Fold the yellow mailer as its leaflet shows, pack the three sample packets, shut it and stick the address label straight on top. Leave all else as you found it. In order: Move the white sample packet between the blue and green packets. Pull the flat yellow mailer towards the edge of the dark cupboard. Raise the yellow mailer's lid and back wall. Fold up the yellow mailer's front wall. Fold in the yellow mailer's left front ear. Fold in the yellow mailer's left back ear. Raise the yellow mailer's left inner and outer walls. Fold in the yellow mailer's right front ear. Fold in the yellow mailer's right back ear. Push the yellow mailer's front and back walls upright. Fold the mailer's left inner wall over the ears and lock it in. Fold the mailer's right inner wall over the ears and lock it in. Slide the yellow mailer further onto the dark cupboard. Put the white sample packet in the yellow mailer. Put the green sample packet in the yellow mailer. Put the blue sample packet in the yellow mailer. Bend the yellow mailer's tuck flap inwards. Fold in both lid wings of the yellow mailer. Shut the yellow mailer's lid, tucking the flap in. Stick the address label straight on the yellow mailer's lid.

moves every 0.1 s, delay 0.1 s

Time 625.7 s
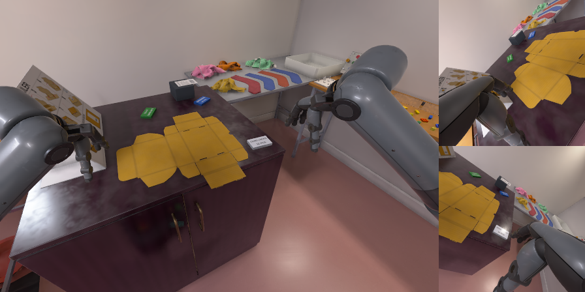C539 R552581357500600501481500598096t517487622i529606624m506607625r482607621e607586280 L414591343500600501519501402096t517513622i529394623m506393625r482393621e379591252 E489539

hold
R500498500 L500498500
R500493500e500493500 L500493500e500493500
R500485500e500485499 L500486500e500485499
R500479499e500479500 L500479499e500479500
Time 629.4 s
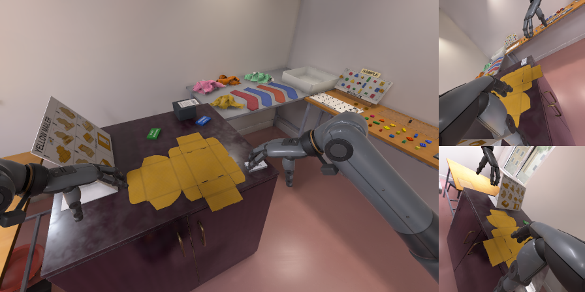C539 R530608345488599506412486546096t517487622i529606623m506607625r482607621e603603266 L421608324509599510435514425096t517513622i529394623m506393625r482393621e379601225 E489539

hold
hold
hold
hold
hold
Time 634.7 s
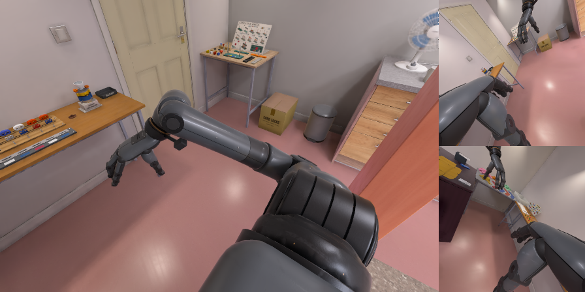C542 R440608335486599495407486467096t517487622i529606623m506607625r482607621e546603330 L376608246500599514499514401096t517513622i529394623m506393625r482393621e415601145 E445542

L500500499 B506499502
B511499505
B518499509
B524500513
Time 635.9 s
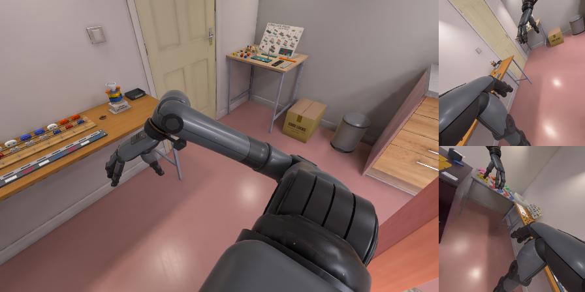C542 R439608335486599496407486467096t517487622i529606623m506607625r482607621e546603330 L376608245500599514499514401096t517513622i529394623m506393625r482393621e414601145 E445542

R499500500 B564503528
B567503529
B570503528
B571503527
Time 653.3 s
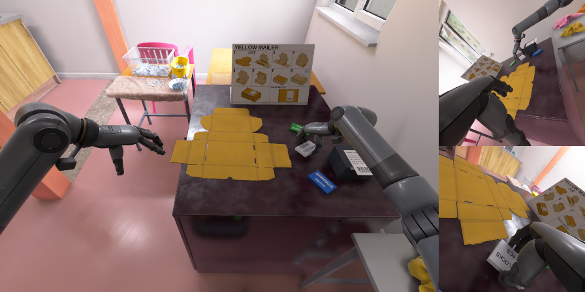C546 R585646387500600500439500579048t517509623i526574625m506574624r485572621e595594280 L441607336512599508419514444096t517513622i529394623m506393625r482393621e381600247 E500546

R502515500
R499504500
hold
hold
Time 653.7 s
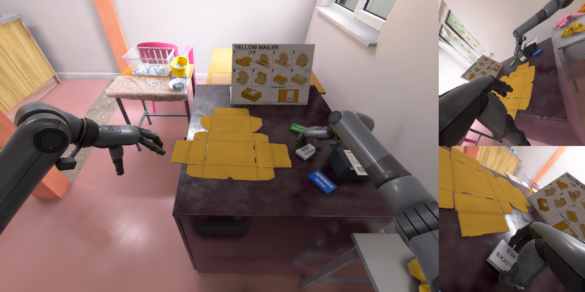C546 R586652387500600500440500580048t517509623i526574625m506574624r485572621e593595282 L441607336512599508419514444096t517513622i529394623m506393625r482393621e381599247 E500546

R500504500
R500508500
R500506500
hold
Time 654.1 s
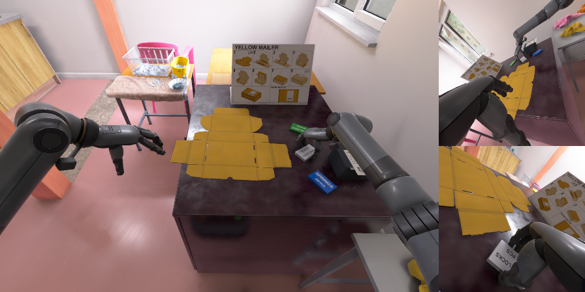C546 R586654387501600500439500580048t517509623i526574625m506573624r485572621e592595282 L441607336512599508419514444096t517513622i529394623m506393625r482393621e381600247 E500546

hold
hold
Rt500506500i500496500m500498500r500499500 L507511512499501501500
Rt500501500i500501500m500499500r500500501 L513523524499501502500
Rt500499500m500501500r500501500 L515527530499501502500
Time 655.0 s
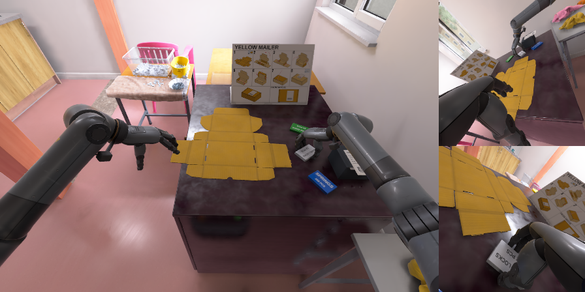C546 R586652387501600500439500580053t516506623i526577625m506576625r485574621e593595281 L448621350508600505416509446096t517513622i529394623m506393625r482393621e387601260 E500546

R484481493500495501500t500493500i501512500m500513500r499515500 L514526527500502502500
R472493489500490500500t500497500 L514526527500502502500
R461502485500486500500t500501500 L514526528499501502500
R456506483499485500500t501503500m500502500 L514526529499501502500
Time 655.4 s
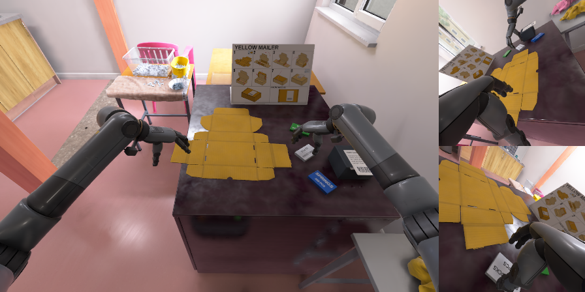C546 R579644385500600501433500574071t516501623i527589625m506588625r484588621e595595279 L454632363505600502415505448096t517513622i529394623m506393625r482393621e395602272 E500546

R456506483500485500500 L514526528500501503500
R455506483500485501500 L515526528500502503500
R458506483499486501500 L514523526500502502500
R475503490500492500500 L508514516
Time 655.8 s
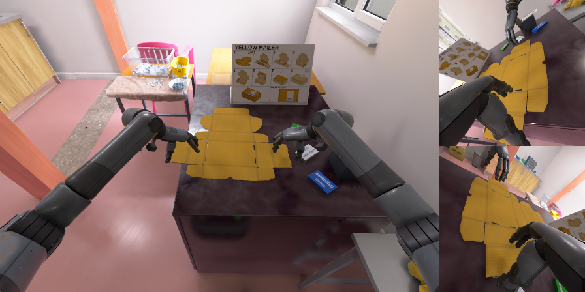C546 R559646377500600501418500557070t517503623i527589625m506590625r484590621e593599277 L461644375501600500413501450096t517513622i529394623m506393625r482393621e406602283 E500546

hold
hold
L500499499
R500500500
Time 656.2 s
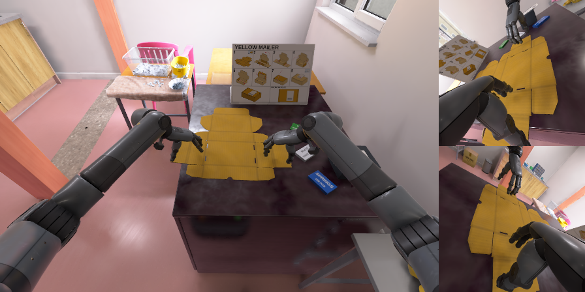C546 R553647374501600501414500551070t517503623i527589625m506590625r484590621e592600277 L463648379500600500413500451096t517513622i529394623m506393625r482393621e410601286 E500546

hold
L500501501
R500500500
R500500500
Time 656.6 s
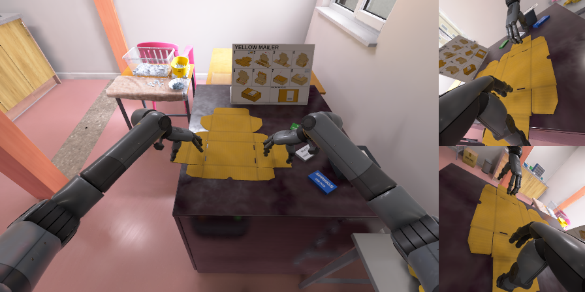C546 R553647374500600501414500551070t517503623i527589625m506590625r484590621e592600277 L463648379500600500413500451096t517513622i529394623m506393625r482393621e410601286 E500546

hold
hold
Lt505497501i500498499m500499500
Lt534477502i501491496m500492499r500497499
Lt557447490i503475486m500481496r499488495
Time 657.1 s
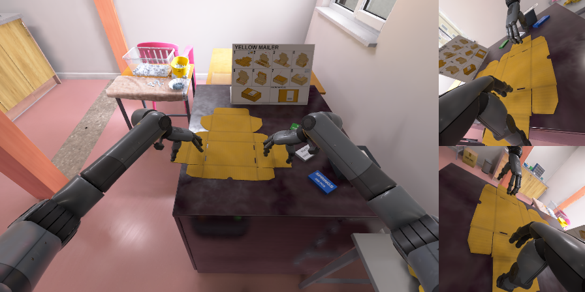C546 R553647375500600501414500551070t517503623i527589625m506590625r484590621e592600277 L463648379500600500413500451096t521510623i529394623m506392625r482393621e410601286 E500546

Lt552421469i504467476m500466486r498476488
Lt515413454i503474478m500469484r497474484
Lt486436463m500481487r498477483
Lt479467481m500490491r499487488
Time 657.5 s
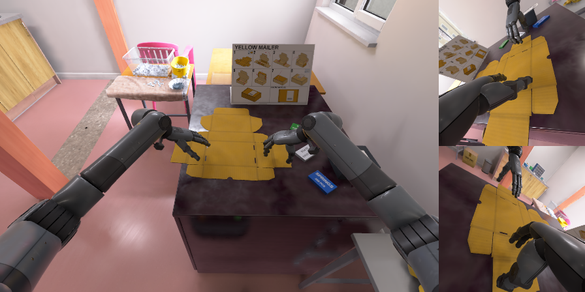C546 R553647375500600501414500551070t517503623i527589625m506590625r484590621e592600277 L463648379500600500413500451045t580419586i533360600m506356610r479366607e410601286 E500546

L500500500i500498498m500493493r499493493
Lt493495498m500495495
Rt504503501i500504499 Lt494496499
Rt529518500i501515497m500511501r500504500
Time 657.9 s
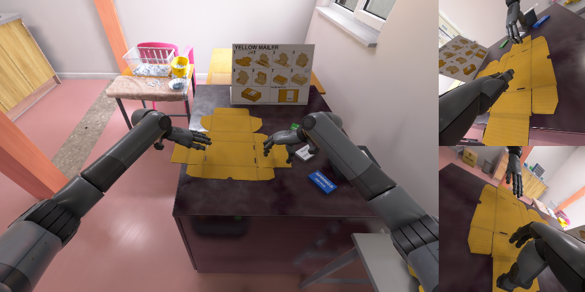C546 R553647375500600501414500551070t517503624i527590625m506590625r484590621e592600277 L463648379500600500413500451030t562399575i533357596m506347602r478355597e410601286 E500546

Rt551543488i503532488m500531498r499514499 Lt498499499
Rt550565470i504540479m500545489r497535491
Rt519575456i504534478m500543481r496541483
Rt489559462m500530480r497531483
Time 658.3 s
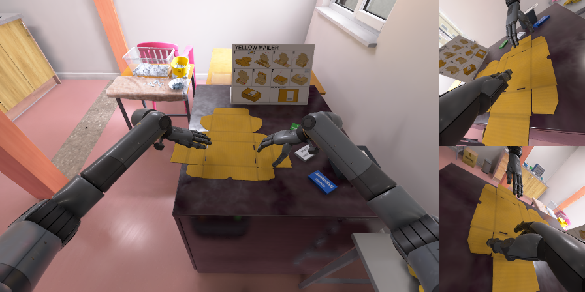C546 R553647375500600501414500551056t576556605i532628609m506630619r481616617e592600277 L463648379500600500413500451028t558397574i533357596m506347602r478355597e410601286 E500546

Rt482532479i501508493m500514489r498516489
Ri500504496m500507493r499508493
Rt494504498r499506494
R500506500t495503499m500502498 L500506499
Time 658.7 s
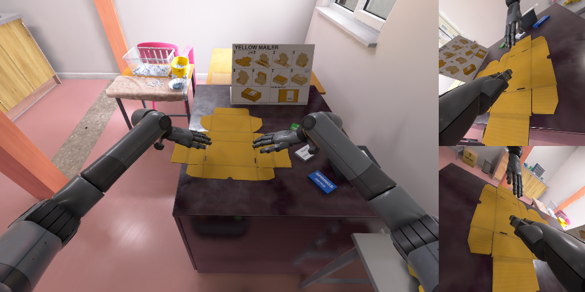C546 R553647375500600501414500551030t562601575i533642598m506652603r479641601e592600277 L463648379500600500413500451028t558397574i533357596m506347602r478355597e410601286 E500546

R500517499499499500500t497502499 L501517499
R501525499 L502523499
R501525500500500501500 L501523499499500501500
R500521499 L501520499
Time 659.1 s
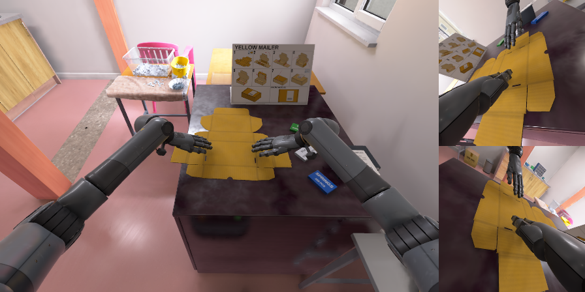C546 R553655375500600500414500550028t558603574i533642597m506653601r478644597e590602278 L464655379500600500413500451029t558397574i533357596m506347602r478355597e412603286 E500546

R500516499500500500500 L501516499
R500511499 L500511499
Lm500501500
hold
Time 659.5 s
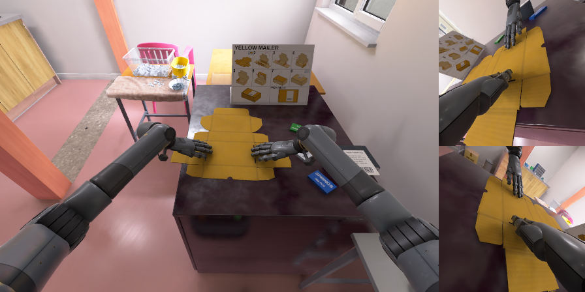C546 R553661375499600501414499551029t558603574i533642597m506655599r478644597e588604278 L464661379500600501413501451030t558397574i533357596m506345599r478355597e414604287 E500546

Rm500497503 L500503500499500501500m500503504
Rm500497504 L500503500m500504505r500501500
Rm500496504 Lm500502503
R498503493m500496505 L499503492m500504505
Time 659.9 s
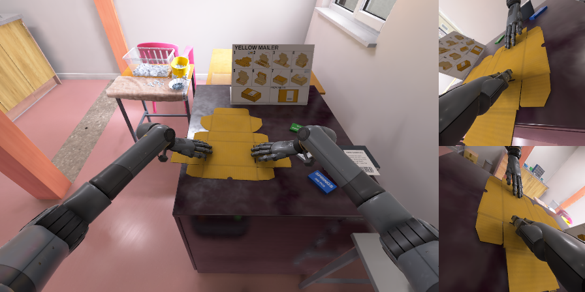C546 R553661375498600501414498551029t558603574i533642597m506655599r478644597e588604278 L464661379501600501413501451030t558397574i533357596m506345599r478356597e413605286 E500546

R495503479 L498503478m500504505
R494502467m500495506 L496502467m500506507
R493502462 L495502463r500501502
R494502462m500494507e516503472 L494502463m500507508r500500501
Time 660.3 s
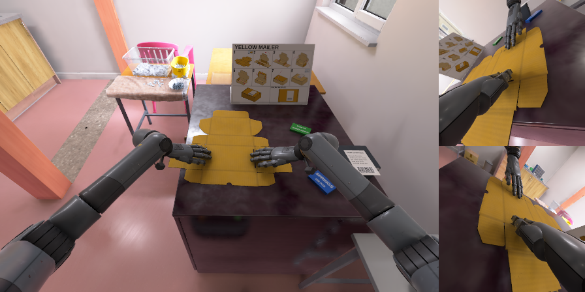C546 R551661365498600501414498551029t558603574i533643597m506655599r478644597e592606270 L462661369501600501413502450030t558397574i533357596m506345598r478356597e408608278 E500546

R494503464m500494507e516501473 L494503464m500507508
R494503465 L494503465m500507508
R494503464m500494507 L493503464
R494502463m500493507 L493503463m500508508
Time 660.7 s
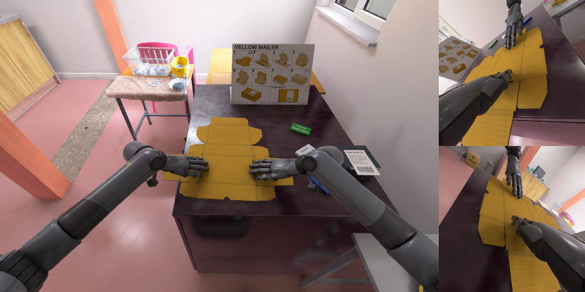C546 R548661350498600501414498551029t558603574i533643597m506654600r478644597e599607257 L460660354501600502413502450029t558397574i533357596m506346600r478356597e400611265 E500546

R495502463 L493503464m500508508
R495503464m500493507 L493503465m500508508
R495503465 L493504464m500508508
R495503464m500493507 L493504464m500508509
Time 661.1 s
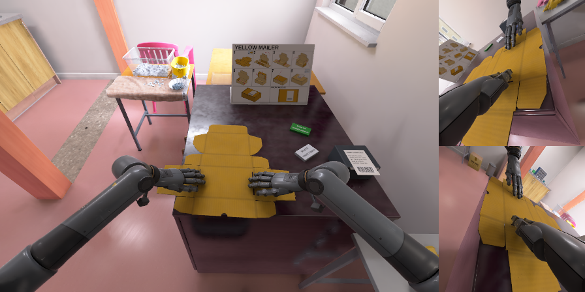C546 R545661335498600501414498551028t558603574i533643597m506653601r478644597e603607244 L457660340501600502413502450029t558397574i533357596m506347600r478356598e393611253 E500546

R494503463 L493503464
R495503471m500493508 L495503471
R498503486m500493508 L497504485
hold
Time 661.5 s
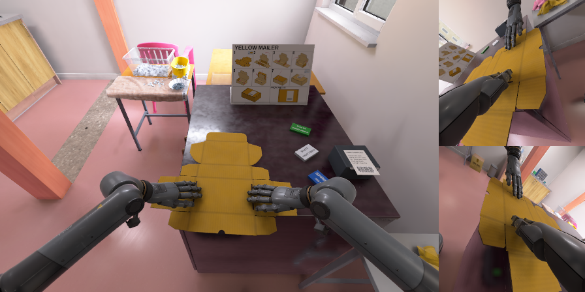C546 R543661323498600502414497551028t558603574i533643597m506653602r478644597e605606233 L455660327501600502413502450029t558397574i533357596m506347601r478356598e388609241 E500546

Rm500494506 L499504500497501502500
R501503499
hold
Rm500495506 B496500500
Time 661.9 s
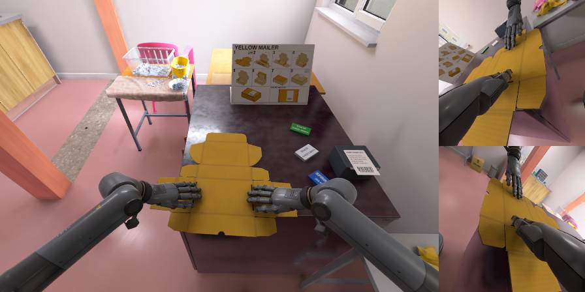C546 R543660322498600502414497551028t558603574i533643597m506652602r478644597e606605232 L455660327502600502413502451029t558397574i533357596m506347601r478356598e388609240 E500546

B488500500
B480500500
Rm500494507 Lm500509509 B481500500
Rm500493507
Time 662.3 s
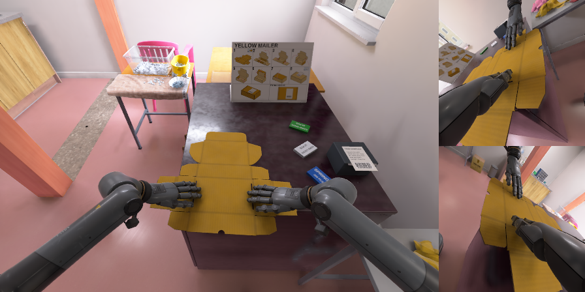C546 R543661322498600501414497551028t558603574i533643597m506654601r478644597e606605233 L455660327502600502413502450029t558397574i533357596m506347601r478356598e387608241 E500546

hold
Rm500494506
Rm500495505 Lm500507507
Rm500495505 Lm500507507
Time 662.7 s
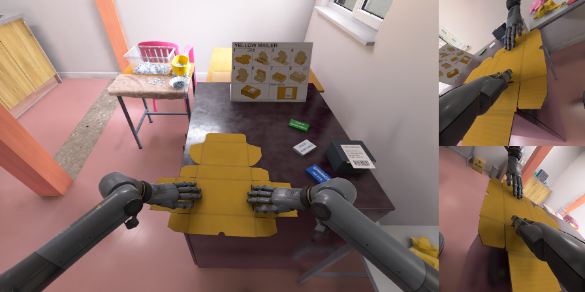C546 R543660322498600501413497550028t558603574i533643597m506652602r478644597e606605232 L455660326502600502413503451028t558397574i533357596m506348602r478356598e387608239 E500546

hold
Rm500495505 Lm500506507
Rm500495505
hold
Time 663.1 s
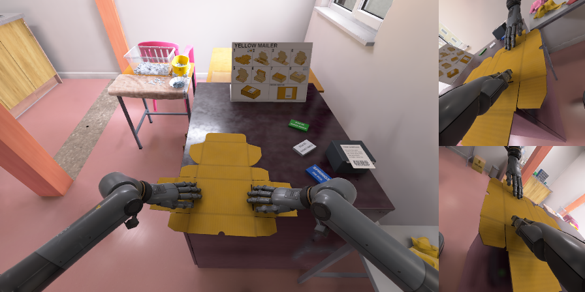C546 R543660322498600501414498550028t558603574i533643597m506652602r478644597e606605232 L455660327502600502413502451028t558397574i533357596m506347602r478356598e387609240 E500546

hold
R500500501500500500500m500495506e503496502 L500500501500500500500m500506506
Re512485508 Lm500505506
Re518476515 Lm500505505
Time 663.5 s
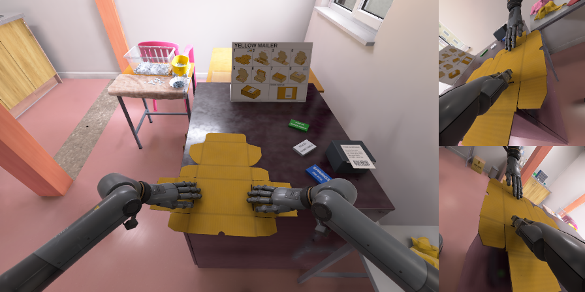C546 R543660322497600502414496550027t558603574i533643597m506651603r478644597e606605232 L455660327503600503413505451027t558397574i533357596m506349604r478356598e387608239 E500546

Rm500497503e519472518 Lm500505505
Re517471518 L500502500m500504503
Rm500498502e514472518 Lm500502502
R500502500m500498502e511473518 Lm500503503
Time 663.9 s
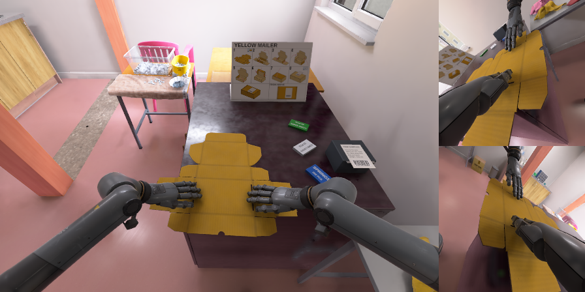C546 R543660322497600502414497550027t558603574i533643597m506651603r478644597e614593239 L455660327503600503413504451027t558397574i533357596m506350604r478356598e387608239 E500546

R500500500m500499502e509474517 L499501500m500502502
R501491500m500499502e507478511 L499491500m500502502
R500482499e506482504 L499481501m500502501
R494479493499502501500m500502497 L498478505500500500500m500498498
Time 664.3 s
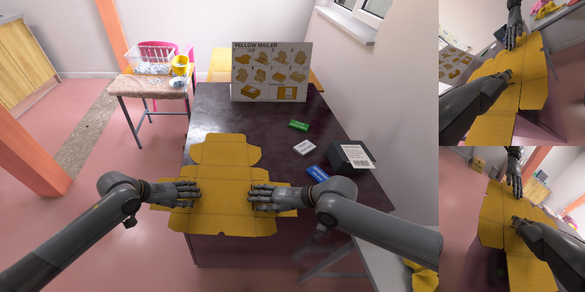C546 R543658322498600502414497550027t558603574i533643597m506651604r478644597e618582245 L455657326502600502413503451027t558397574i533357596m506351605r478356598e387608239 E500546

R488484485498504502500 L495481512501500499500m500496496
R481491475497506503500m500503496 L489491525504500498500
R475498467496508504500m500503496 L483502538505500496500
R472501464496510505500 L481506544506500495500
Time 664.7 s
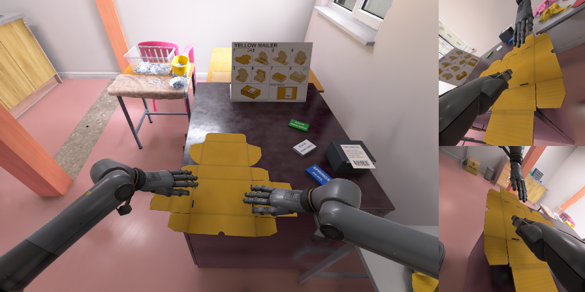C546 R536652314494600499418496557027t558603574i533643597m506651605r478644597e620579241 L452651335505600506413507451028t558397574i533357596m506347602r478356598e386606243 E500546

R473501464496510505500 L481506543507500496500
R479500472497507503500e493516479 L485504533506500497500
R484500481498505502500e501498500 L491503523504500498500
R486500485498504502500e510474526 L493503518503500498500
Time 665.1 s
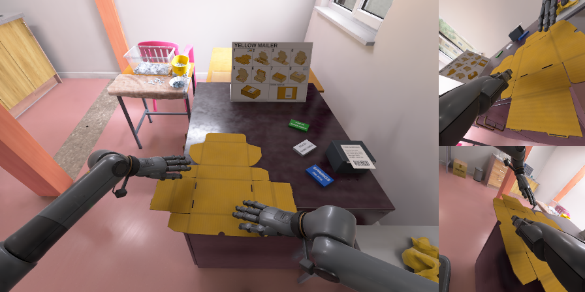C546 R526652300488599495426494567027t558603574i533643597m506650605r478644597e617587230 L445654352511598514414516452028t558397574i533357596m506347602r478356598e388606252 E500546

R489501486498503502500e512462538 L493503518503500498500
R490501485498503503500e507467534 L492503519503500498500
R486501478497506504500e502478528 L488504527504500498500
R480501471496508504500e499488528 L483504536505500497500
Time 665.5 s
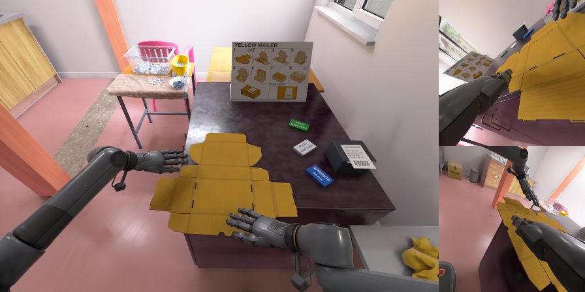C546 R520652293484598493431494572027t558603574i533643597m506650605r478644597e621575242 L442655360514597518414521454028t558397574i533357596m506347602r478356598e390607256 E500546

R481502473496507503500e496501519 L483506540506500496500
R485504481497505503500e496512504 L484508539506500496500
R490508486498503502500 L489510535504500498500
R494512490499502501500 L495512530503500499500
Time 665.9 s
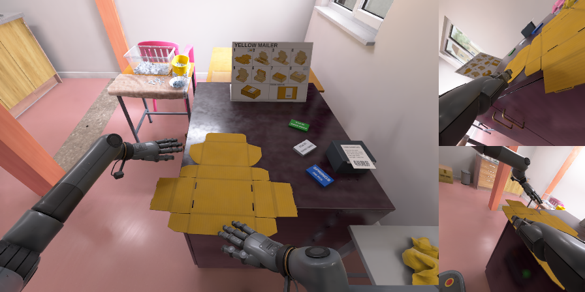C546 R513653282479597491438494578027t558603574i533643597m506650605r478644597e620575249 L435658378520595526415530456028t558397574i533357596m506347602r478356598e397606268 E500546

R497514495499501501500 L500514525
R499514498 L502515522
R500513500 L502511514
R500512500
